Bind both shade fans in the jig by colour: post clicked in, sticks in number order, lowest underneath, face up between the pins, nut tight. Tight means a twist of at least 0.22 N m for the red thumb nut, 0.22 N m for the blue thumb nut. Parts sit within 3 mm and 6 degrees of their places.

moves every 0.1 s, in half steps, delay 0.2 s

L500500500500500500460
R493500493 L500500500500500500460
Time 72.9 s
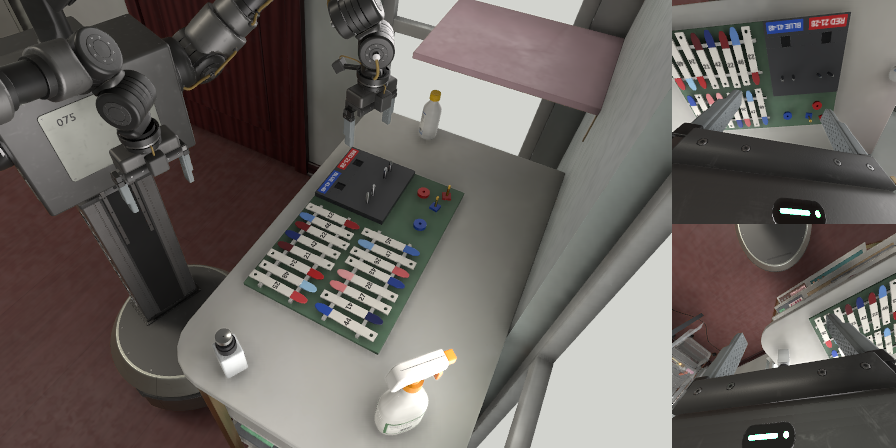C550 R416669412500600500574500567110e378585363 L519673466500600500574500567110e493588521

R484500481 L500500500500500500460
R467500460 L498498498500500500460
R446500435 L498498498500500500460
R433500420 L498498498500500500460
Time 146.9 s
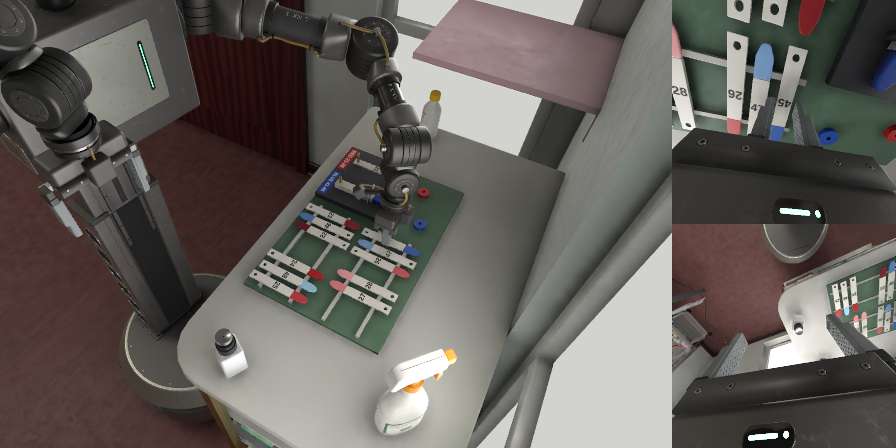C550 R412637374500600500563500577110e370556328 L535727431500600500548500588026e519631483

L500516502
L500512500e500500492
L500506500
hold
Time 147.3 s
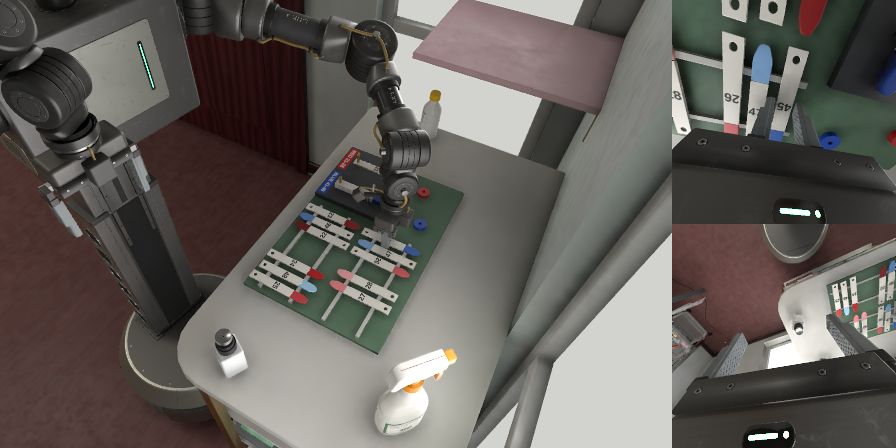C550 R412637374500600500563500577110e370556328 L534731432500600500548500588026e519633483

hold
hold
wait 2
L500500502
hold
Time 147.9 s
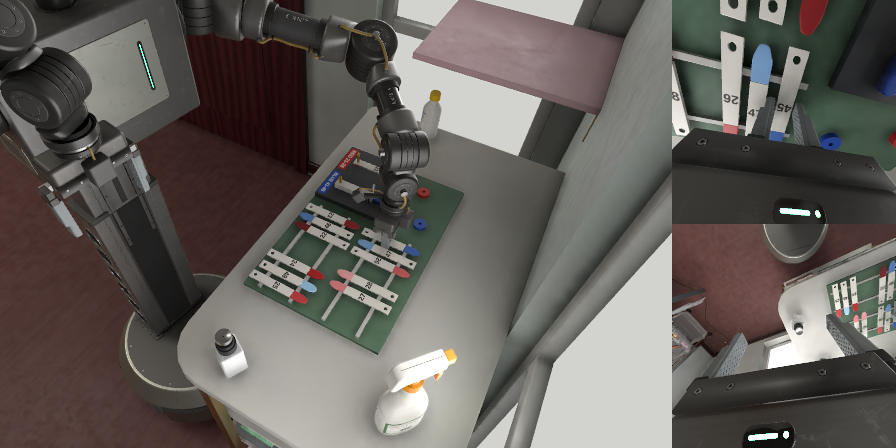C550 R412637374500600500563500577110e370556328 L535731432500600500548500588026e519632482

hold
hold
L498500500500500500495
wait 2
L500500500500500500495
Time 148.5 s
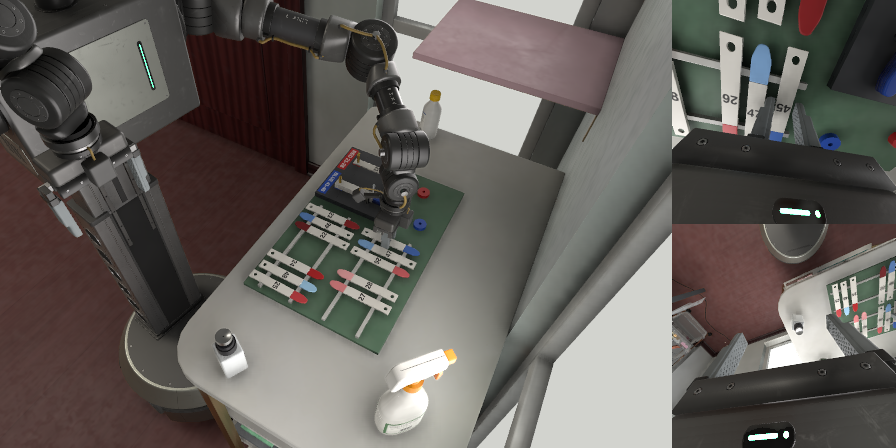C550 R412637374500600500563500577110e370556328 L534731432500600500548500588024e519632483

hold
L500500500500500500495
L500492502500500500504
L500480502
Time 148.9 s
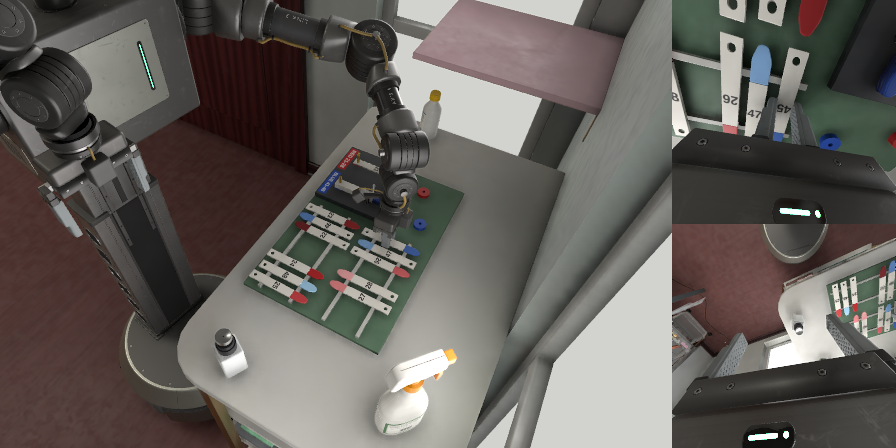C550 R412637374500600500563500577110e370556328 L534731432500600500548500588020e519632483

L496458510
L487438527
L475436557
L462456588
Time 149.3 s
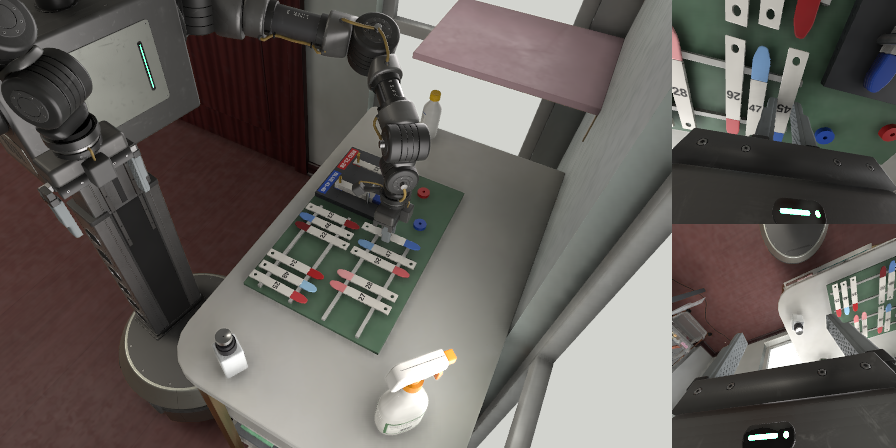C550 R412637374500600500563500577110e370556328 L533723434500600500548500588020e520627488

L453478610500502502500e501480610
L450492619
L451498611
L458500588
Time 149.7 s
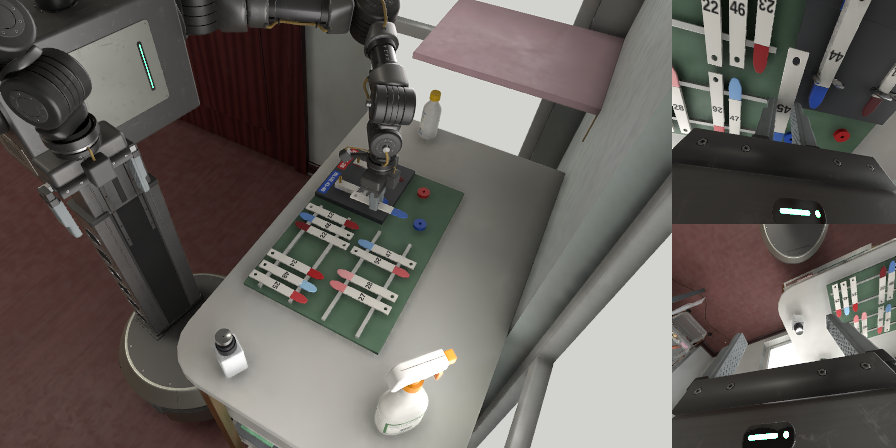C550 R412637374500600500563500577110e370556328 L524716456500600499549500587020e521623511

L473504559502502500500
L485512531
L495514510
hold
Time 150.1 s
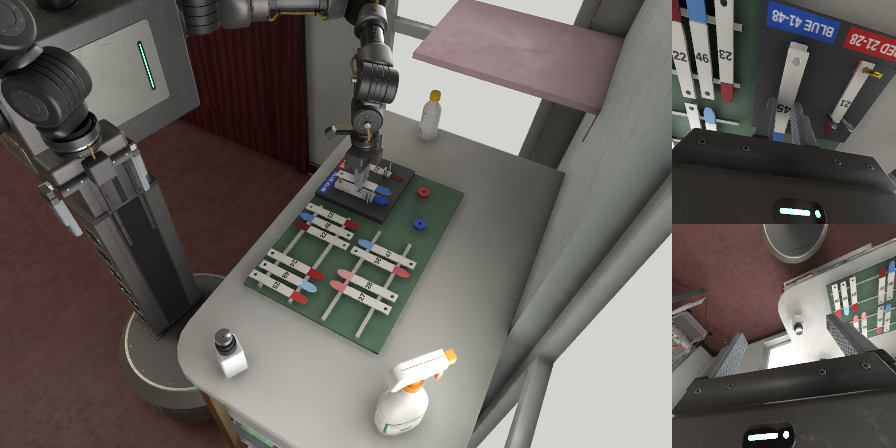C550 R412637375500600500563500577110e370556329 L518717470500600500550500587020e518624525

hold
hold
hold
L498502502
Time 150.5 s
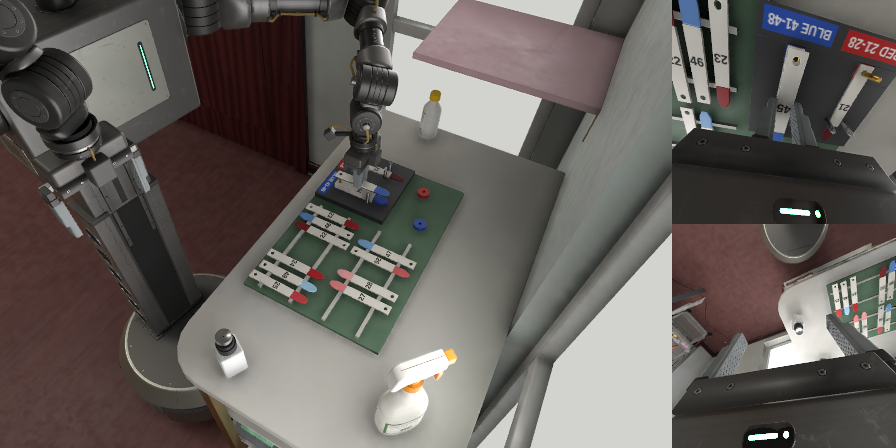C550 R412637374500600500563500577110e370556329 L518718470500600500550500587020e518624525

L498508500
L500514500
L500518500
L500522500
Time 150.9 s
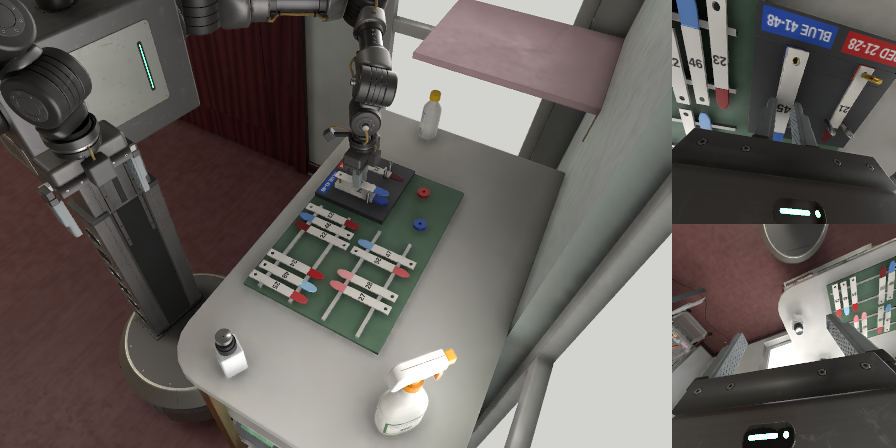C550 R412637374500600500563500577110e370556329 L517720470500600500550500587020e518625524

L500522500
L500518500
L500512500
hold
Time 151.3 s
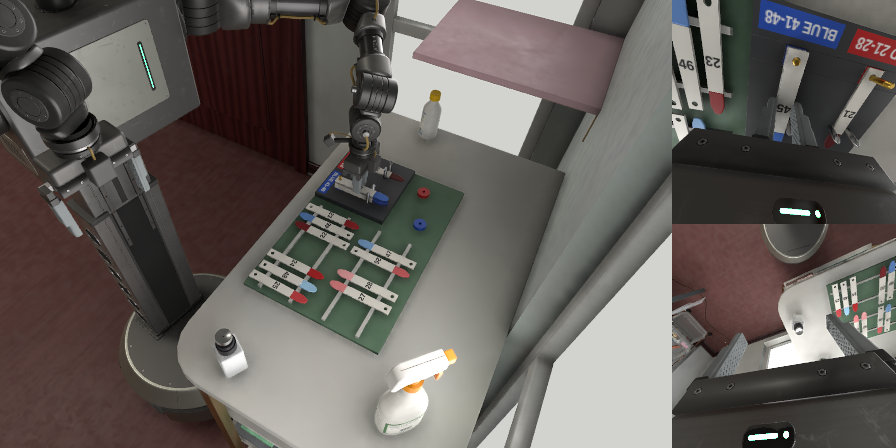C550 R412637374500600500563500577110e370556329 L517724470500600500550500587020e517627524

hold
L500502500500500500510
L500502500500500500503
L500500500
L500486502
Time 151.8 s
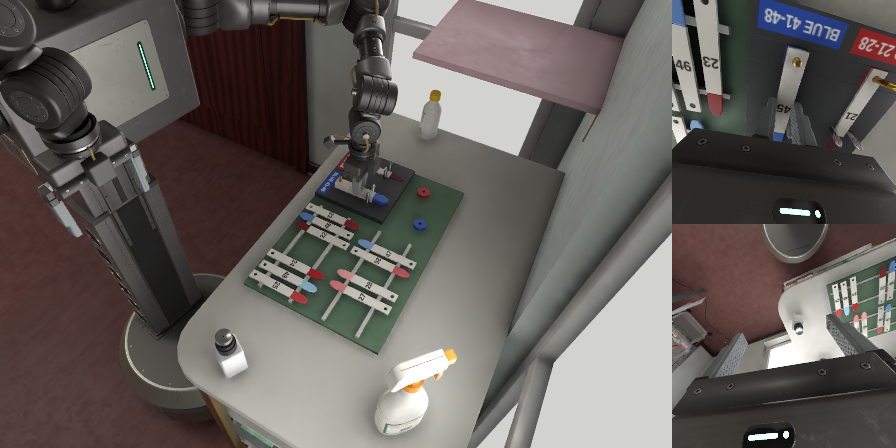C550 R412637374500600500563500577110e370556329 L517725470500600500550500587030e517628524

L500472500
L498464498500506500500
L496462496500518500500
L491474488500548500500e504482494
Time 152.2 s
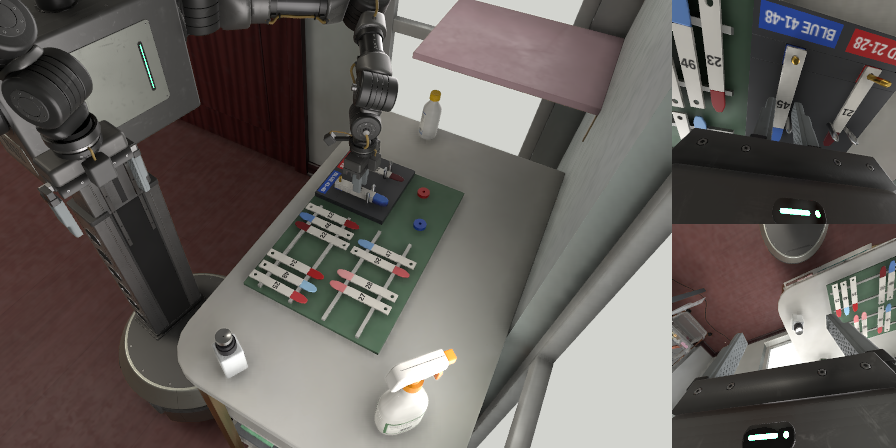C550 R412637374500600500563500577110e370556329 L517720470500600500551500586023e517626525

L485490481500578500500e507484480
L481498473500598500500
L476500469502606500500
L472500465502610500500
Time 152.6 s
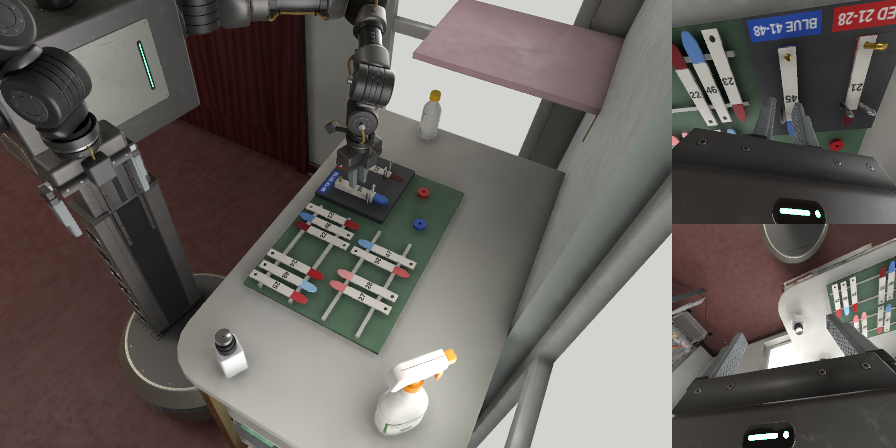C550 R412637374500600500563500577110e370556328 L515717467500600500587500550023e519623521

L472500463500610500500
L472500463500608500500e508496458
L472500463500610500500e508490452
L472500465500612500500
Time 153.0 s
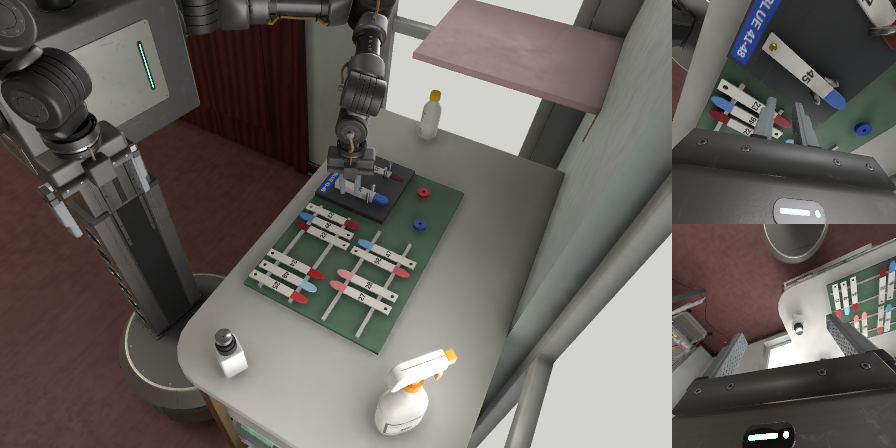C550 R412637374500600500563500577110e370556328 L509717459500600500596500472023e520623512

L472500465500610500500
L470500463500608500500
L472500463500610500500
L474504465500610500500e502494454
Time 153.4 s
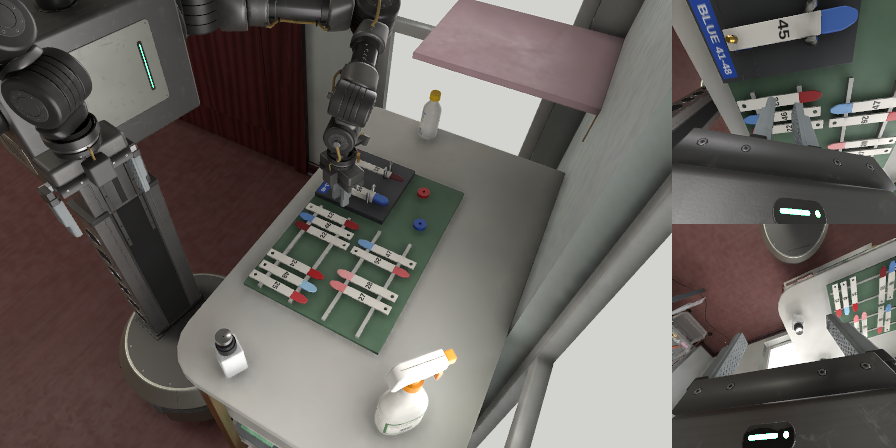C550 R412637374500600500563500577110e370556328 L503717451500600500545500410023e521622502

L474510469500608500500
L481528477500594500500
L487546483500574500500
L494546492500544500500
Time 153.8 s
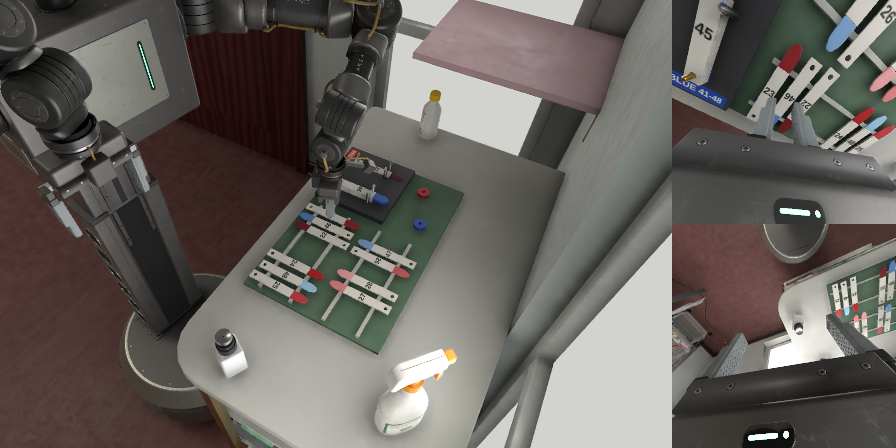C550 R412637374500600500563500577110e370556329 L498720445500600500469500405023e521623493

L496534498500518500500
L500518500
L500506500498500500500
hold
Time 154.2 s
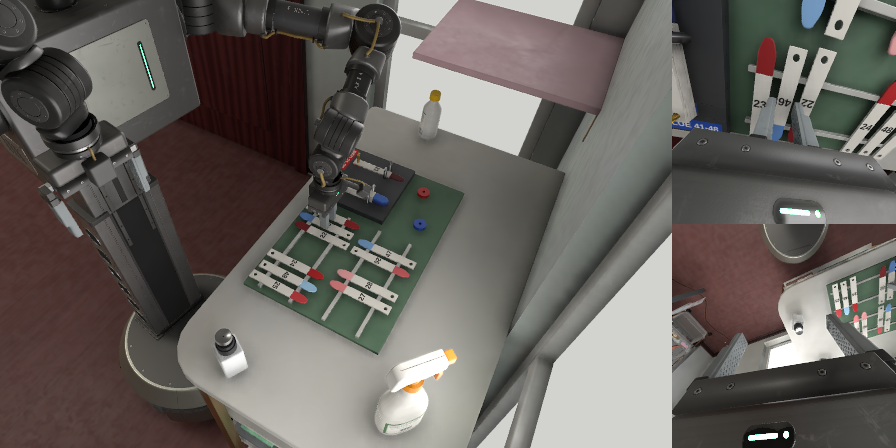C550 R412637374500600500563500577110e370556329 L497728444500600501451500413023e520628490

hold
L500506500
L500512500
L500514500
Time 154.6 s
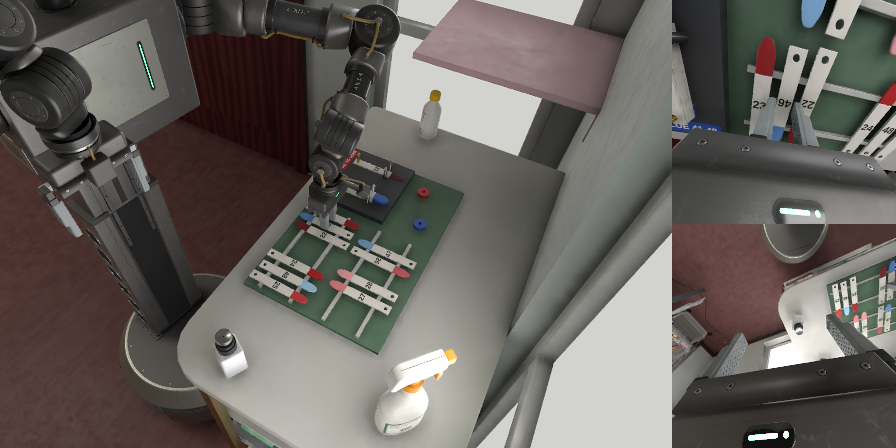C550 R412637374500600500563500577110e370556328 L497728444500600500451500413023e520629491

L500512500
L500508500
hold
hold
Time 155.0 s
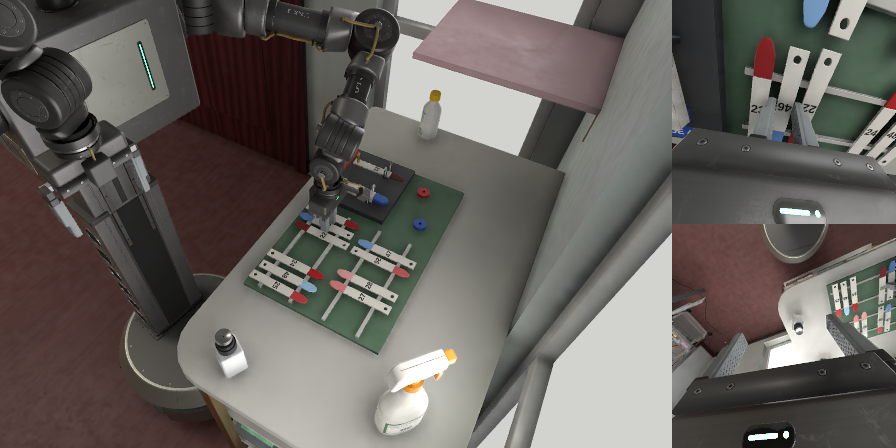C550 R412637374500600500563500577110e370556328 L497731444500600500451500413023e520630491

hold
L500500500500500500495
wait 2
L498500500500500500495
hold
L500500500500500500495
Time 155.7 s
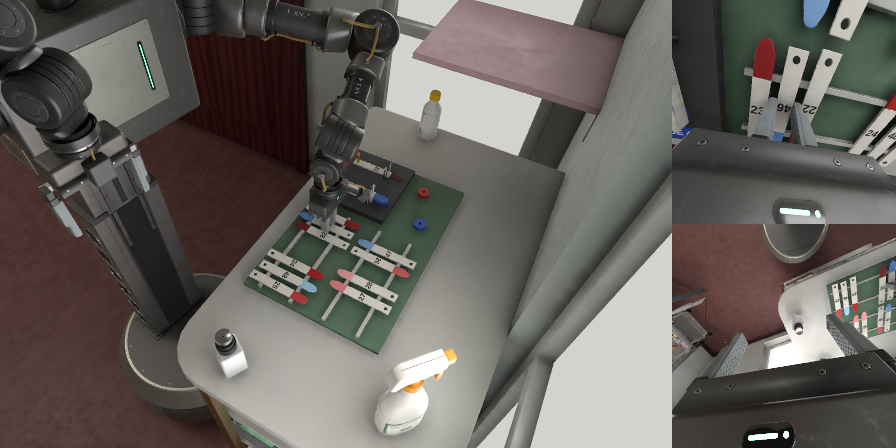C550 R412637374500600500563500577110e370556328 L497731444500600500451500413020e520631491

L500494500
L500482502
L502464504500490500500
L504444506500472500500e507456512
L509440512500446500500
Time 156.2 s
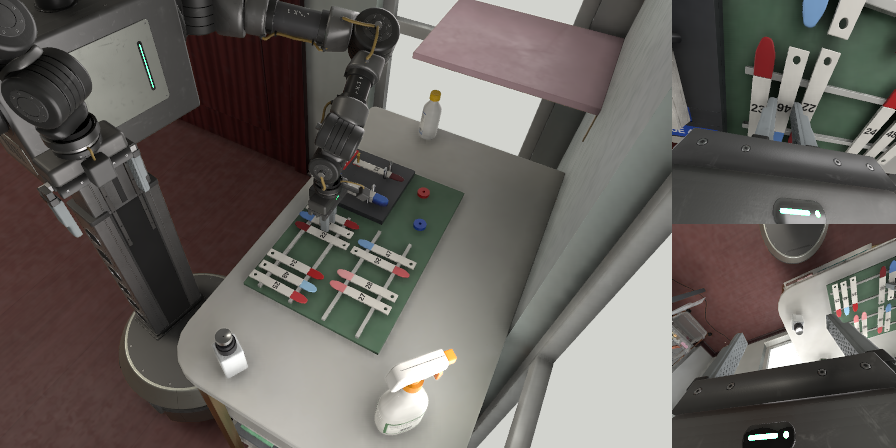C550 R412637374500600500563500577110e370556328 L497728444500600500451500413020e521628492

L513450519502422500500
L519470527502406500500
L523488529500400500500
L526498533500398502500
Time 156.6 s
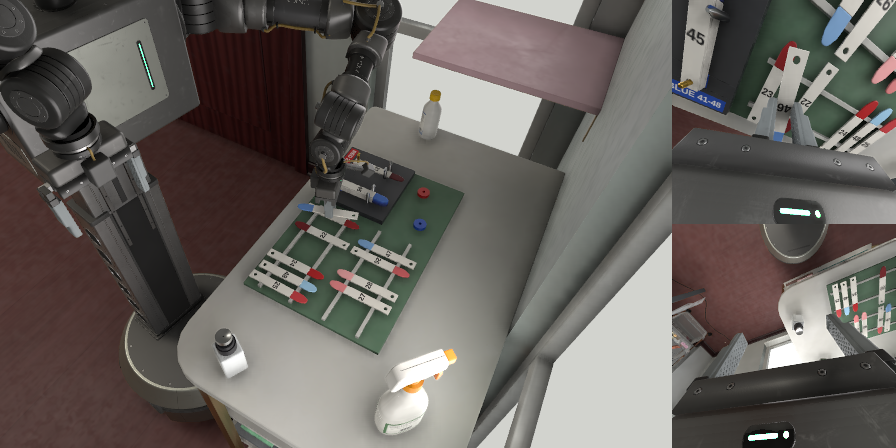C550 R412637374500600500563500577110e371556328 L499717447500600500495500400020e521621497

L526500535500398502500e498498542
L526500535500396500500e498494544
L526500533500398498500
L526500533500398500500
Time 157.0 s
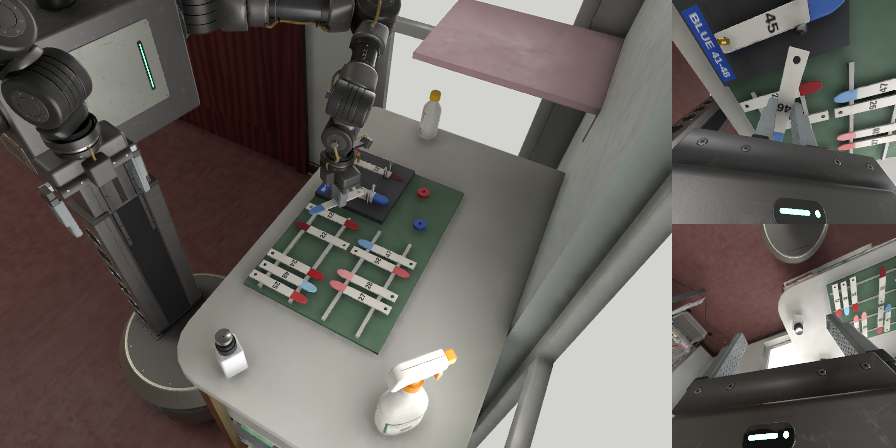C550 R412637374500600500563500577110e370556328 L505716454500600500565500424020e521621507

L526500533500398500500
L526500533500398500500
L526500533500398500500e494496536
L524500533500398500500
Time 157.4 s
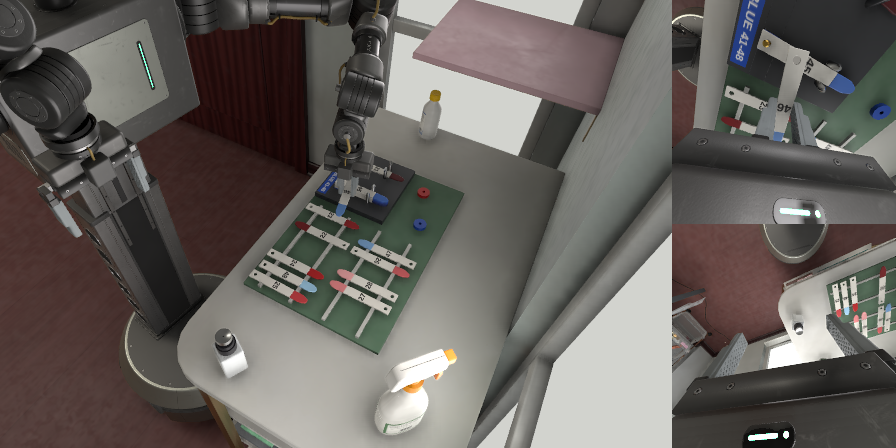C550 R412637374500600500563500577110e370556328 L510716461500600500600500490020e520623516

L524500531500398500500
L521500527500404500500
L515500521500416500500
L511504513500438500500
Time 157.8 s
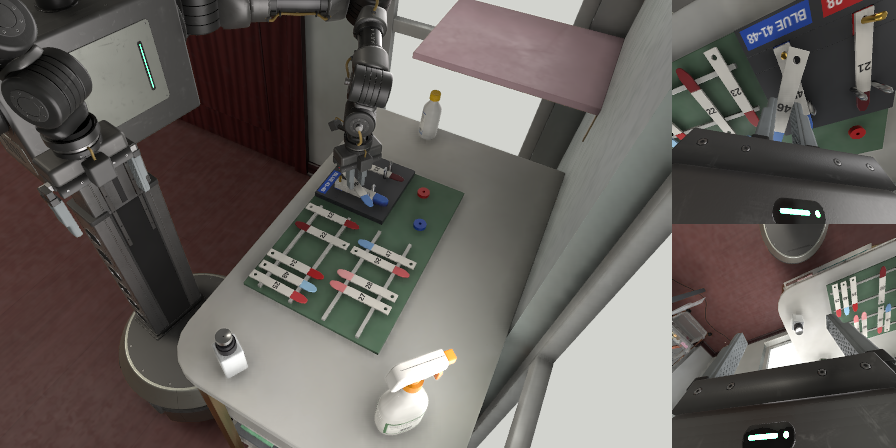C550 R412637374500600500563500577110e370556328 L516716468500600500579500561020e518623523

L504510506500466500500
L500512502500486500500
L500506500
hold
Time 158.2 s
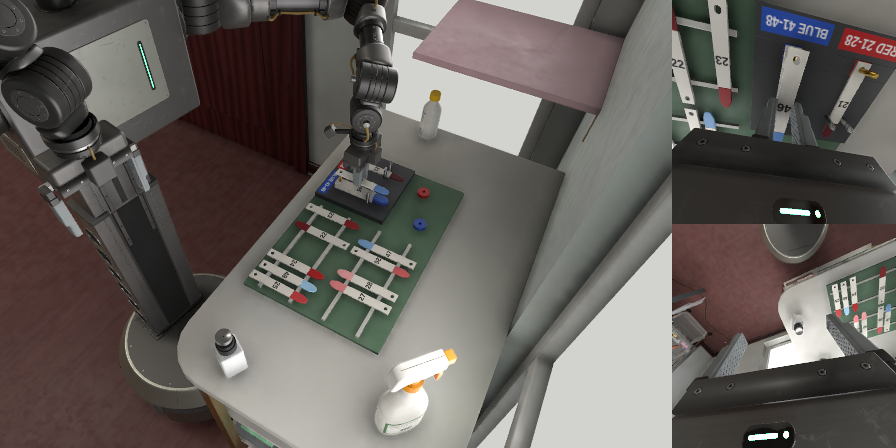C550 R412637374500600500563500577110e370556328 L517718470500600500550500587020e517624525

hold
hold
L500504500
L500508500
L498514500
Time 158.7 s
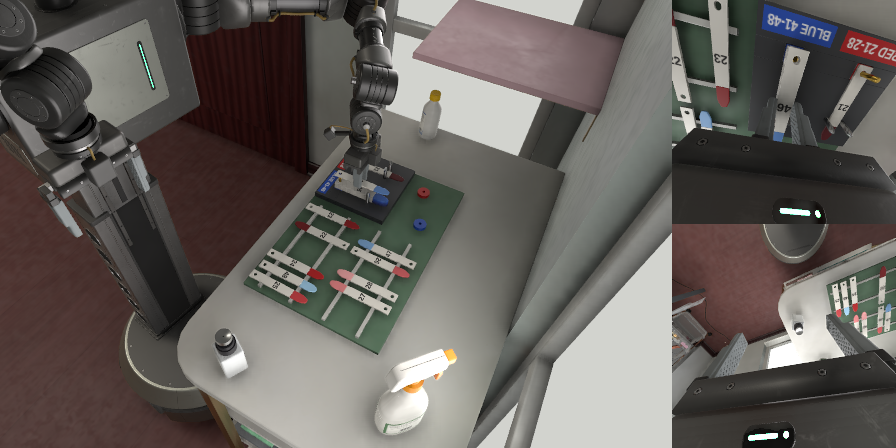C550 R412637374500600500563500577110e370556329 L518718470500600500550500587020e517624525

L498518500
L500518500
L500516500e502500494
L500512500e502498494
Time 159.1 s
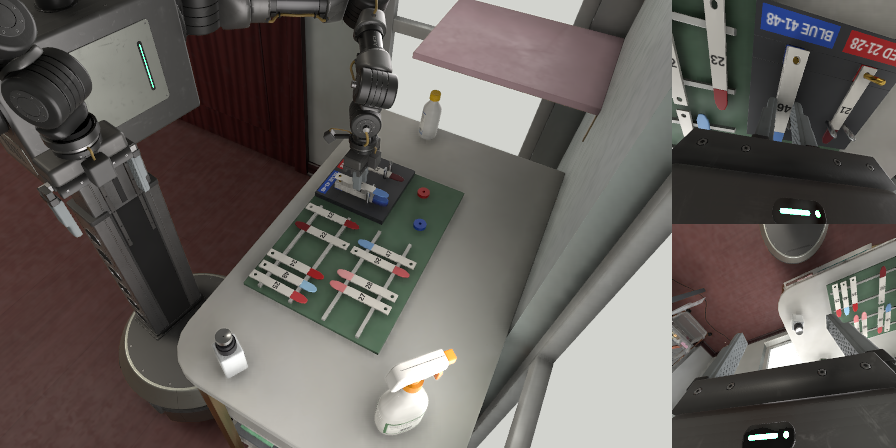C550 R412637374500600500563500577110e370556329 L517721470500600500550500587020e517626524

L500508498e500504498
L498506500e500504498
L500502500e500500502
hold
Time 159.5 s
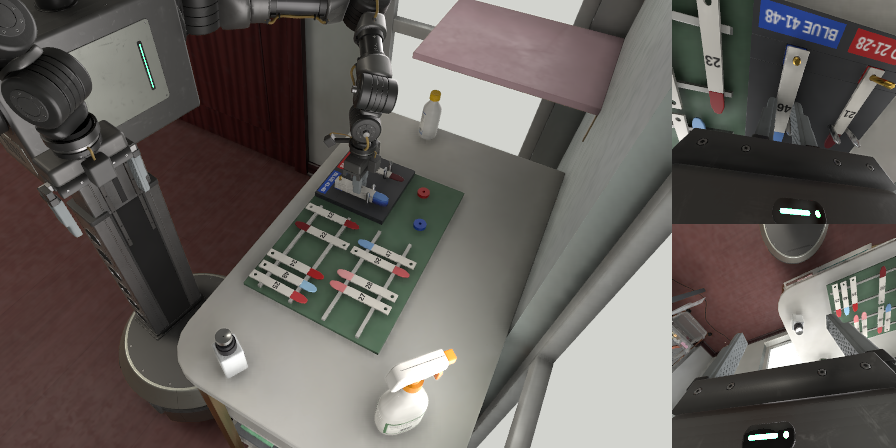C550 R412637374500600500563500577110e370556328 L517724470500600500550500587020e518626523

hold
L500500502500500500510
L500500500500500500505
hold
hold
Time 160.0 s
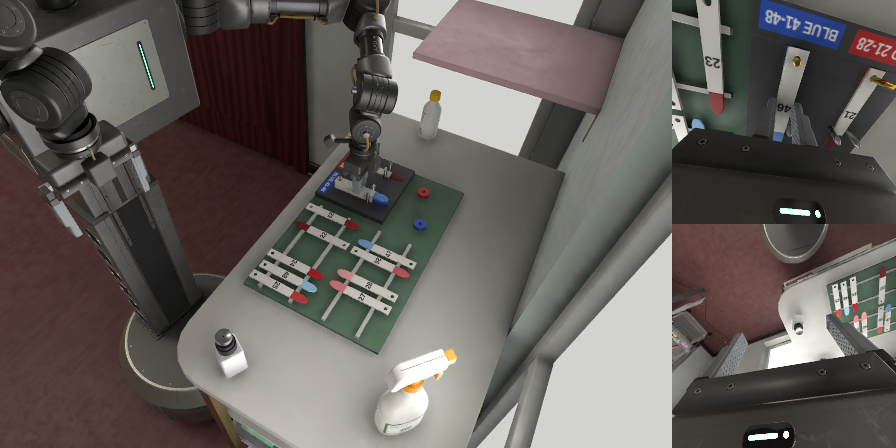C550 R412637374500600500563500577110e370556328 L517724470500600500550500587024e518626523

L500494500
L500484500
L502472498
L502466492
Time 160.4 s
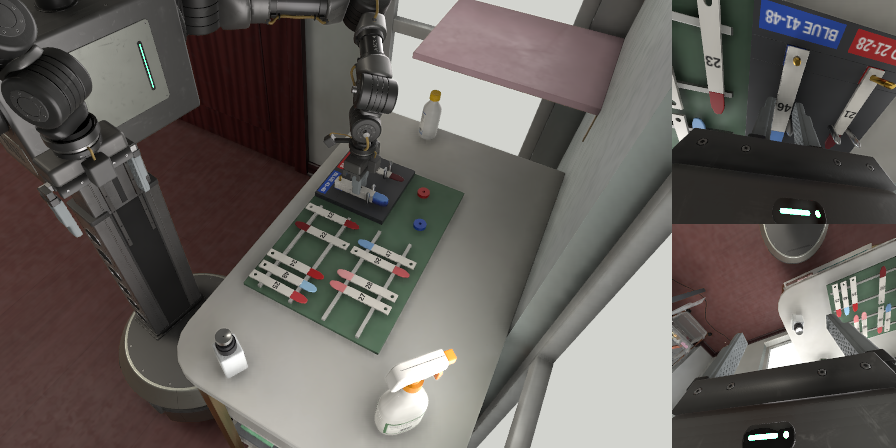C550 R412637374500600500563500577110e370556328 L518723470500600500550500587025e518626524

L507472478
L516484453
L525496429
L533500402
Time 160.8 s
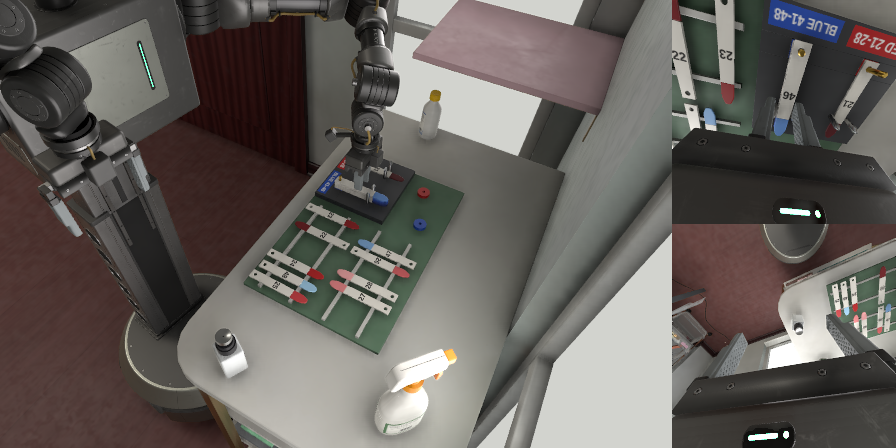C550 R412637375500600500563500577110e370556328 L519717465500600500550500587025e519624520

L537500388
L538500382e504498386
L536502386e498498380
L535508396
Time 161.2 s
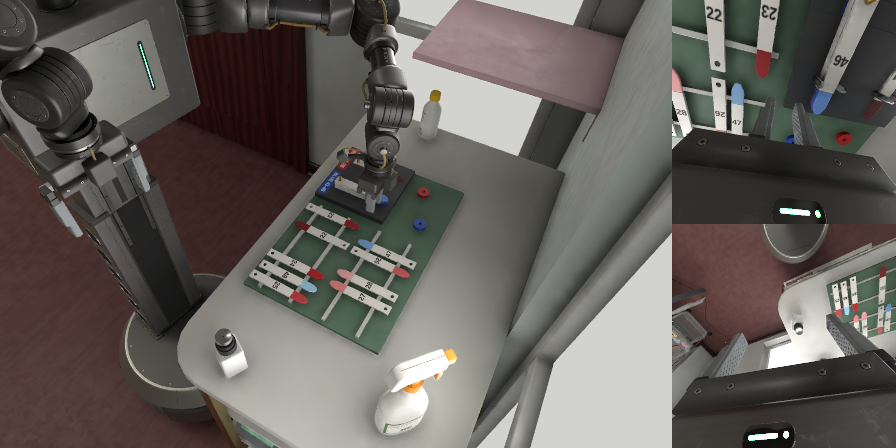C550 R413637374500600500563500577110e370555328 L527717443499600500550500587025e521624497

L528522415
L521542439
L512548465
L505538486
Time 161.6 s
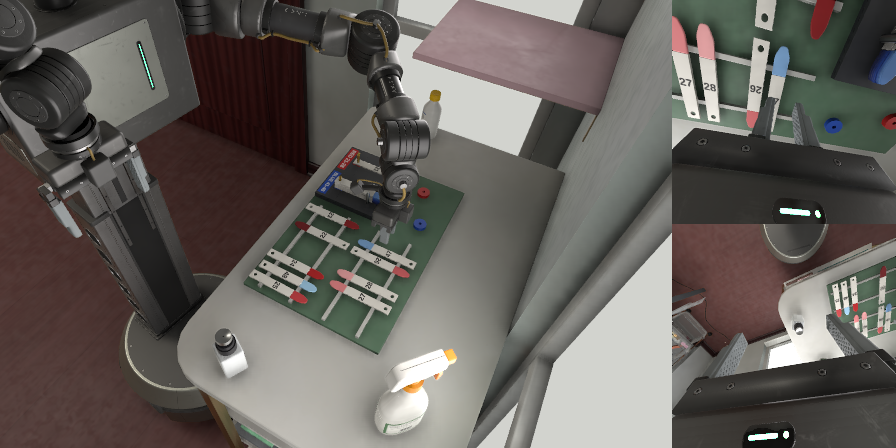C550 R412637374500600500563500577110e370555328 L533722424500600501550500587025e518628476

L502522498
hold
hold
L500500500
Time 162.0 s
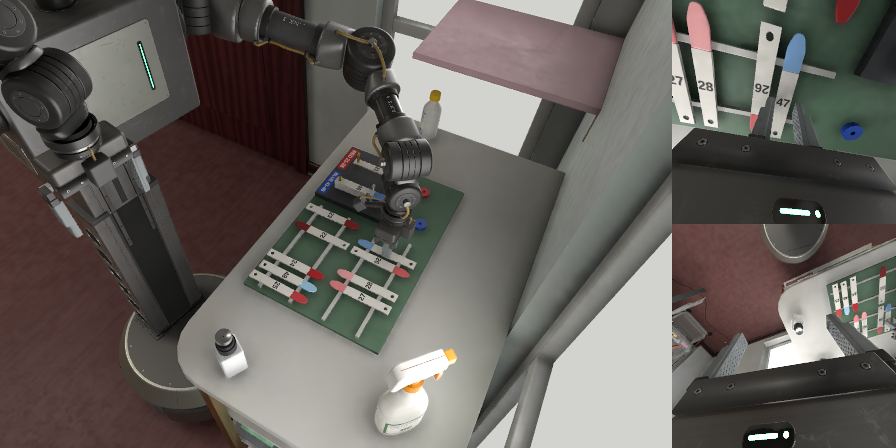C550 R412637374500600500563500577110e370556328 L534727422500600500550500587025e517631473

hold
L500504500
L500510500
L500514500
L500514500
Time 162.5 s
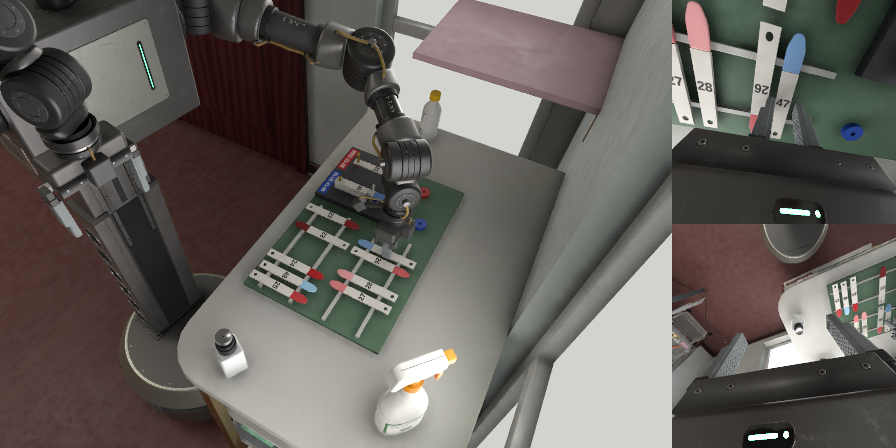C550 R412637374500600500563500577110e370556328 L534728422500600500550500587025e517632473

L500512500
hold
hold
hold
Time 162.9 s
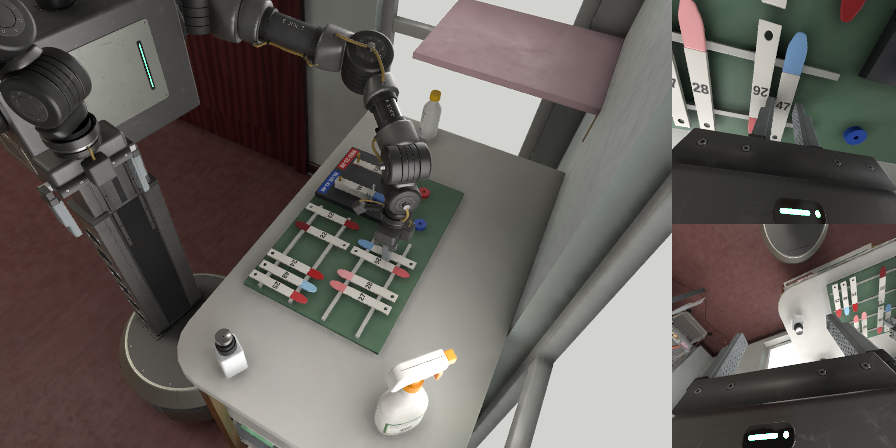C550 R412637374500600500563500577110e370556328 L534730422500600500550500587025e516633472

L500500502
L500494502
L500488500
L500484500
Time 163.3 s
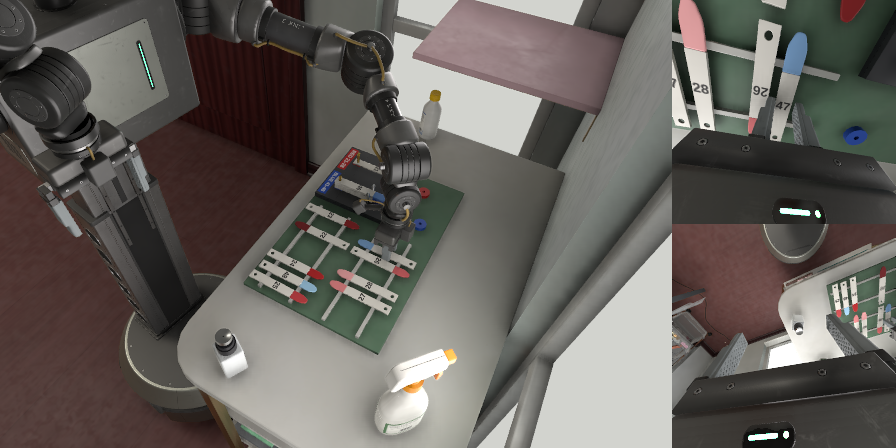C550 R412637374500600500563500577110e370556328 L534730422500600500550500587025e516633473

hold
hold
hold
hold
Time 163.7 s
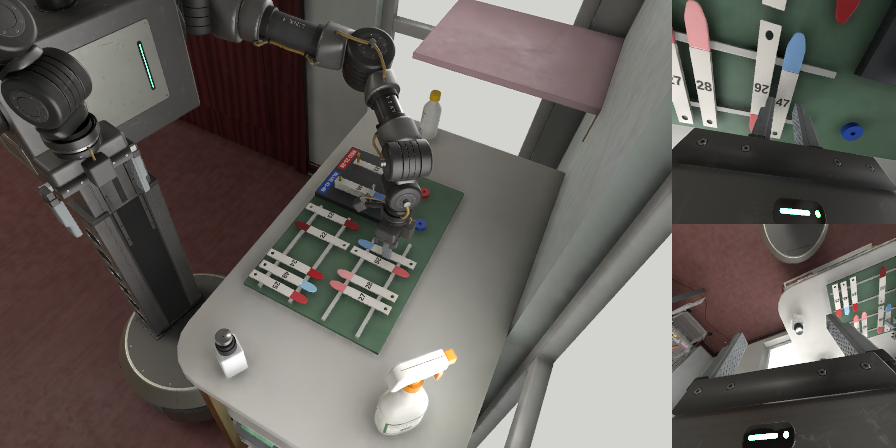C550 R412637374500600500563500577110e370556328 L534727422500600500550500587025e517632473

L500508500
L500514500
L500514500
L500512500
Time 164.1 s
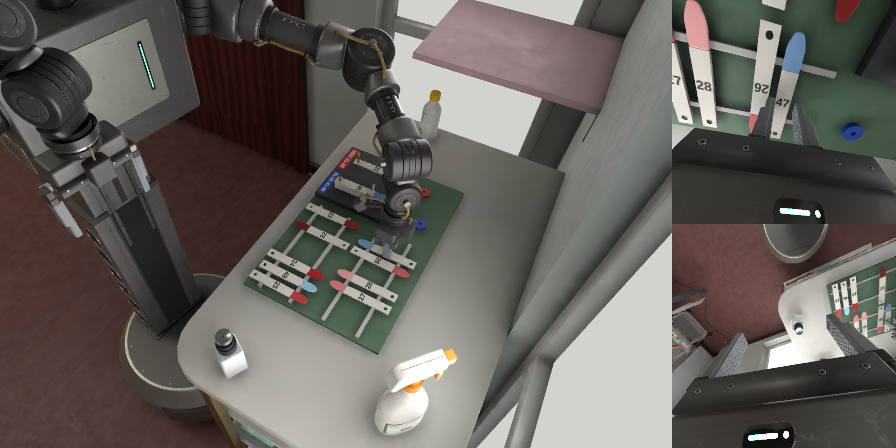C550 R412637374500600500563500577110e370556328 L534729422500600500550500587025e516633473

L498508500
hold
hold
hold
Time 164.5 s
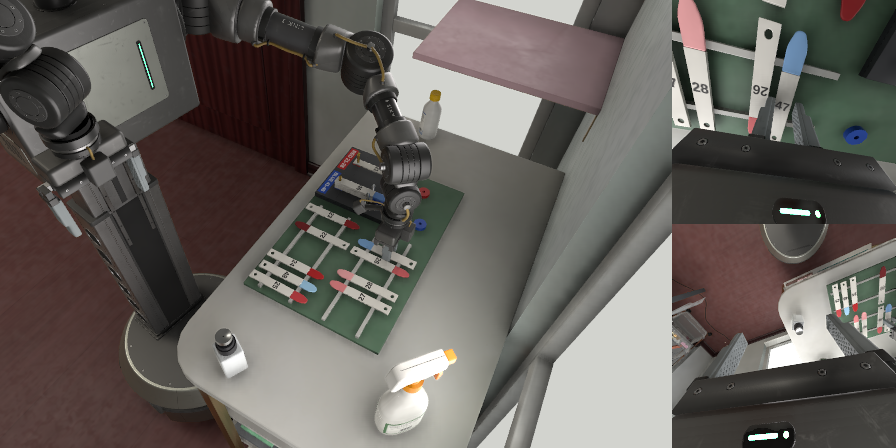C550 R412637374500600500563500577110e370556328 L534731422500600500550500587025e516634472

L500498500500498500495
hold
hold
L500500500500502500495
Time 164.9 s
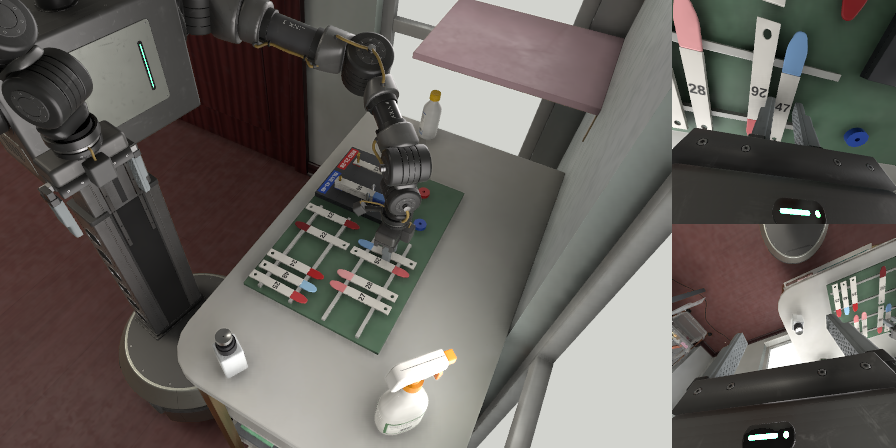C550 R412637374500600500563500577110e370556328 L534731422500600500549500587025e516634472

hold
L500500500500500500495
L500498500
L500488500500500500504
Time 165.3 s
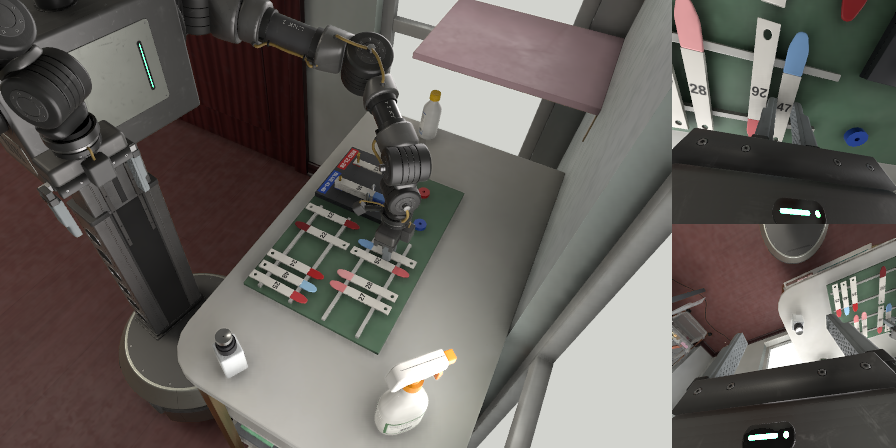C550 R412637374500600500563500577110e370556328 L534731422500600500550500587020e516634472

L498474502500504500500e506478506
L496454508500518500500e511460517
L495440516500538500500
L491444528500566500500
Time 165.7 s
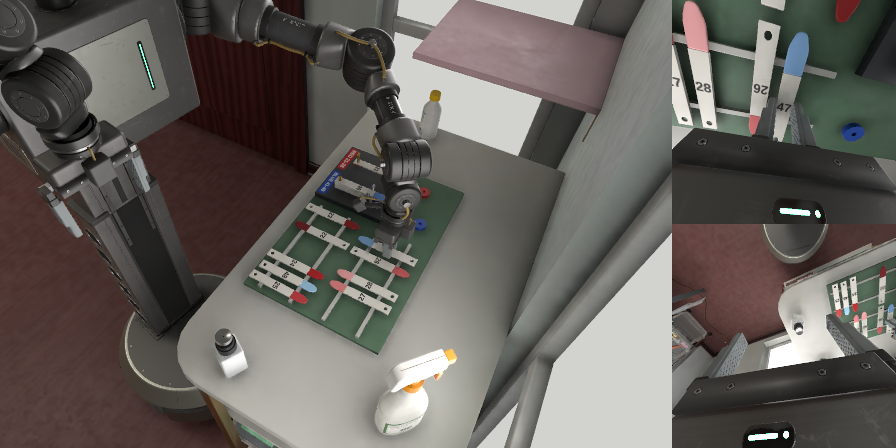C550 R412637374500600500563500577110e370556328 L534725422500600500554500584020e517629474

L486458541500590500500
L483478553500600500500
L481492559500602500500e511468554
L479500561502602500500
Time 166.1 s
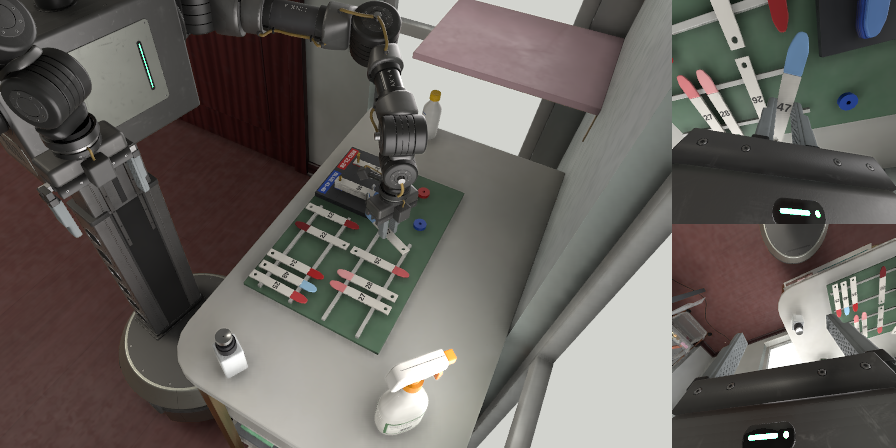C550 R412637374500600500563500577110e370556328 L531716431500600500592500538020e520621484

L479500561502602500500
L479500559500602502500
L479500559500602502500e502478550
L479500561500602500500
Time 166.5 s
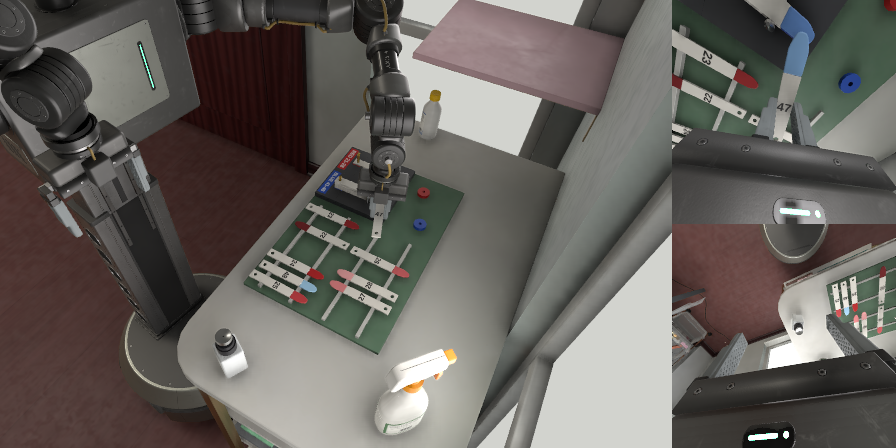C550 R412637374500600500563500577110e370556328 L527716443500600500594500465020e522616496

L481500559500602500500
Re500502500 L479500559500602500500e497502558
L481500561500602500500e495502562
L481500559500602500500e493496558
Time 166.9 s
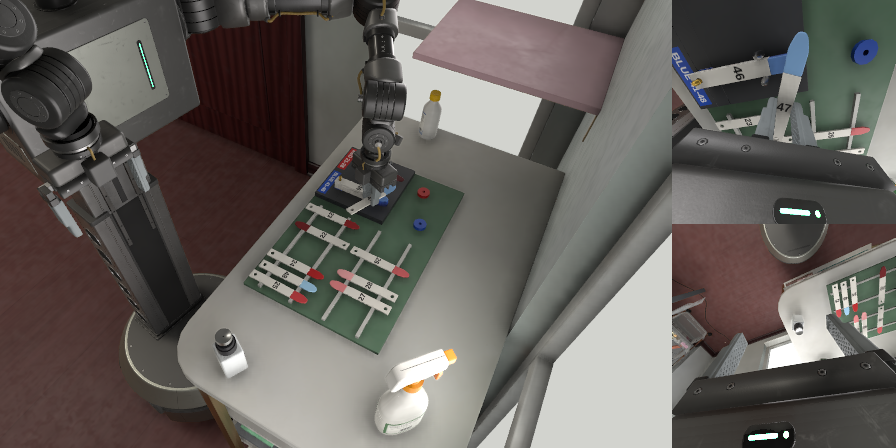C550 R412637374500600500563500577110e371556328 L522716456500600500543500410020e521613507

L481500553500602500500e493508556
L484500543502592500500e492516546
L489500531500576500500e494502532
L495508518500548500500e497502514
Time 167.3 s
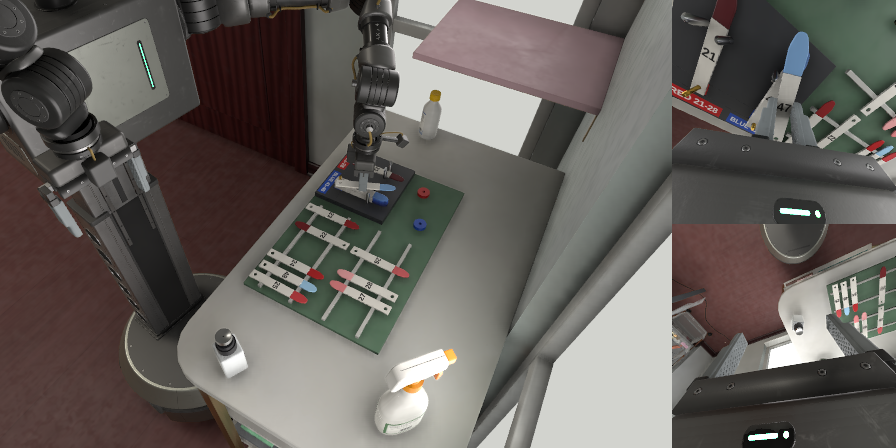C550 R412637374500600500563500577110e371556328 L518716468500600500472500404020e519614519

L498512506500522498500
L500510502
L498502500500502500500
L498500500
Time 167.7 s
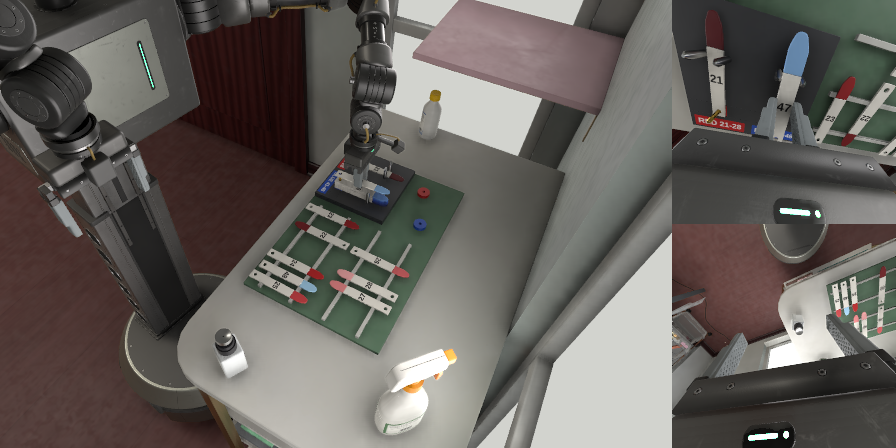C550 R412637374500600500563500577110e370556328 L518718470500600500451500413020e519615521

hold
L500500500
L500504500
L500508500
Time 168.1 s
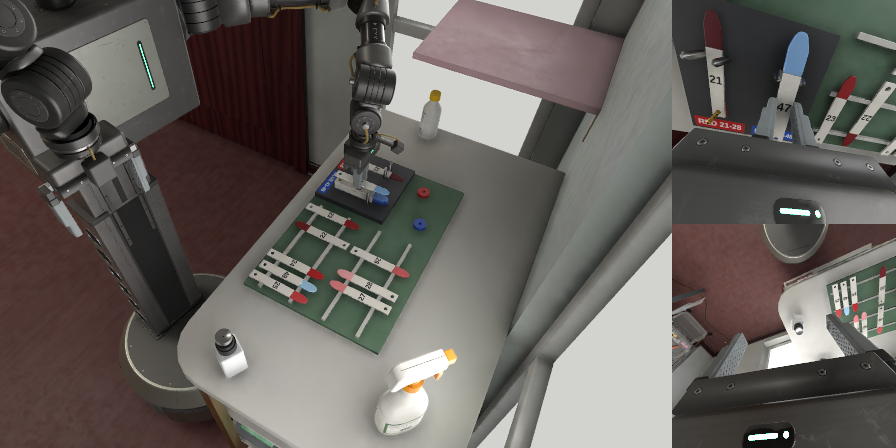C550 R412637374500600500563500577110e370556328 L518718470500600500451500413020e519615521

L500512500
L500516500
L498518500
L498518500
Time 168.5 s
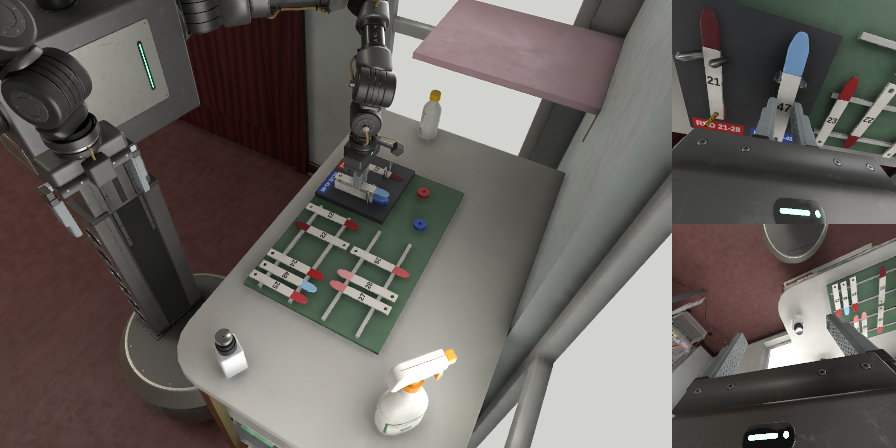C550 R412637374500600500563500577110e370556328 L518721470500600500451500413020e519617520

L500510500
hold
L500502500
hold
L500502500500500500510
